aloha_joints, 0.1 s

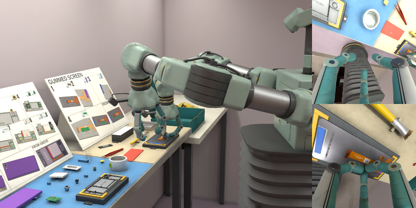R joints 106 43 -109 103 -118 108 -52, 488 -268 13, -4 -17 -99, -26 -95 17, 6, tips 0 -9 130, 10 6 132, -10 6 132. L joints 107 26 -93 81 -98 106 -29, 535 86 138, -7 -25 -97, 64 -76 14, 46, tips 0 31 147, 27 -15 147, -27 -15 146. Torso joints 251. Camera 416 1206 458, 8 -98 -20, -100 -8 -1
[1.875, 0.461, -1.623, 1.405, -1.704, 1.858, -0.512, 0.32, 0.000, 0.031, 0.147, 0.027, -0.015, 0.147, -0.027, -0.015, 0.146, 1.843, 0.744, -1.906, 1.790, -2.062, 1.878, -0.902, 0.04, 0.000, -0.009, 0.130, 0.010, 0.006, 0.132, -0.010, 0.006, 0.132, 0.251]

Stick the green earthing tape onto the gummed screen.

[1.875, 0.459, -1.624, 1.403, -1.703, 1.859, -0.514, 0.32, 0.000, 0.030, 0.146, 0.027, -0.015, 0.146, -0.027, -0.015, 0.146, 1.840, 0.744, -1.907, 1.788, -2.063, 1.876, -0.902, 0.03, 0.000, -0.011, 0.131, 0.008, 0.005, 0.131, -0.008, 0.004, 0.131, 0.251]
